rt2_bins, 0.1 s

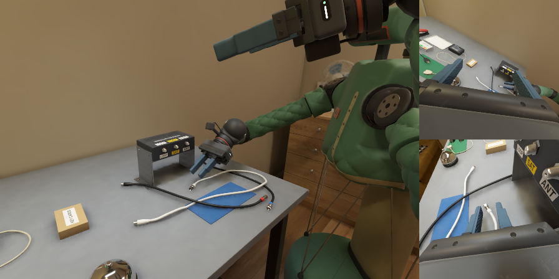R 696 320 46, 53 67 -51, 79 -62 0, 30. L 578 633 405, 88 -37 -31, -35 -93 12, 110. Camera 581 975 383, 11 -94 -32, -99 -12 2

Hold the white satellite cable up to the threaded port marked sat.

0 128 128 126 128 128 129 185 128 128 128 128 128 128 0
